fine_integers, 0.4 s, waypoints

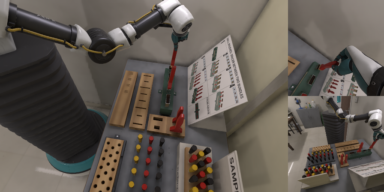R 654 -240 204, 10 -9 -99, 69 72 0, 1, tips 15 36 124, 16 60 126, 6 45 62, -10 43 56, -22 41 51. Base. Camera 133 -693 704, 35 47 -81, 83 -56 3
65355,-24039,20373,11165,27935,-739,138,1465,3595,12386,1580,5985,12557,644,4481,6238,-994,4310,5591,-2158,4145,5108,0,0,0

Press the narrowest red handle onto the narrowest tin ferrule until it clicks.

65213,-24173,19851,11444,27903,-326,0,2130,7597,10049,2495,1861,10038,640,4481,6227,-1007,4339,5569,-2118,4144,5108,8,-1,-5
